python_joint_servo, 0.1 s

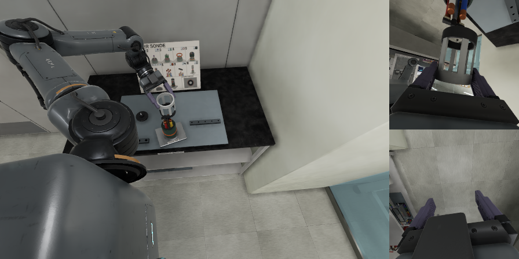R joints 4 1 7 96 1 -100 -8, 454 -300 837, 0 0 -100, 0 -100 0, 94. L joints 78 130 -102 101 -67 60 -1, 141 539 1083, 41 -73 -55, 88 48 2, 74. Torso joints 507. Base. Head 78 60. Camera 173 65 1623, 10 49 -87, 98 -21 0
right.servo_j([0.076, 0.010, 0.128, 1.669, 0.010, -1.746, -0.138])
right.gripper.move(0.094)
left.servo_j([1.364, 2.270, -1.786, 1.765, -1.169, 1.045, -0.015])
left.gripper.move(0.074)
torso.move(0.507)
base.move(0.000, 0.000, 0.000)
head.move(1.364, 1.047)

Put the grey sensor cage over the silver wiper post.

left.servo_j([1.319, 2.227, -1.861, 1.703, -1.158, 1.142, -0.118])
left.gripper.move(0.064)
